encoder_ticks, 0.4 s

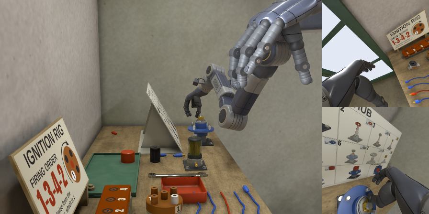R joints 64 35 26 87 4 -87 -32, 211 -689 133, -1 0 -100, 54 -84 0, 34, tips 17 24 124, 24 72 126, 7 72 125, -10 40 66, -21 39 59. L joints 82 87 -46 98 84 -98 12, 428 411 410, 0 0 -100, -100 0 0, 96, tips 15 12 123, 21 -106 124, 4 -106 125, -13 -107 122, -28 -104 102. Torso joints 671. Base. Camera 702 901 461, -20 -96 -17, -98 21 0
2772,2442,2347,3039,2097,1061,1683,34,17,24,124,24,72,126,7,72,125,-10,40,66,-21,39,59,2980,3042,1520,3164,3005,937,2188,96,15,12,123,21,-106,124,4,-106,125,-13,-107,122,-28,-104,102,671,0,0,2048

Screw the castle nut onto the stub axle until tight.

2838,2445,2354,3032,2197,979,1505,38,13,20,124,24,73,126,7,72,125,-10,40,66,-21,39,59,2979,3042,1519,3163,3004,938,2188,96,15,12,123,21,-106,124,4,-106,125,-13,-107,122,-28,-104,102,670,0,0,2048
